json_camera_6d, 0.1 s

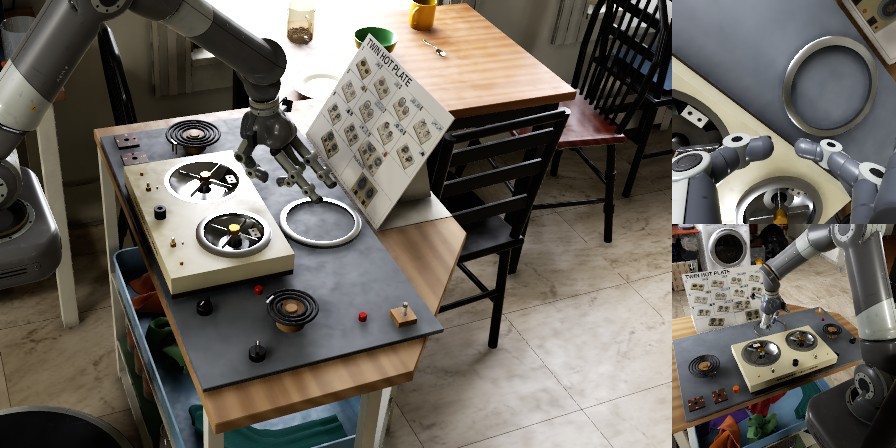R -134 -90 1916, 4 80 59, 88 25 -40, 21, tips 0 -23 158, 30 125 157, 0 21 160, -30 124 157. Base. Camera 2050, 8 -80 -59
{"arm": {"position": [-0.134, -0.090, 1.916], "rotation": [0.465, -0.542, 0.700, 0.884, 0.246, -0.398], "gripper": 0.021, "thumb": [0.000, -0.023, 0.158], "index": [0.030, 0.125, 0.157], "middle": [0.000, 0.021, 0.160], "ring": [-0.030, 0.124, 0.157]}, "base": [0.000, 0.000, 0.000]}

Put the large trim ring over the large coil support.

{"arm": {"position": [-0.113, -0.082, 1.954], "rotation": [0.524, -0.493, 0.694, 0.851, 0.282, -0.443], "gripper": 0.021, "thumb": [0.000, -0.023, 0.158], "index": [0.030, 0.124, 0.157], "middle": [0.000, 0.021, 0.160], "ring": [-0.030, 0.124, 0.157]}, "base": [0.000, 0.000, 0.000]}
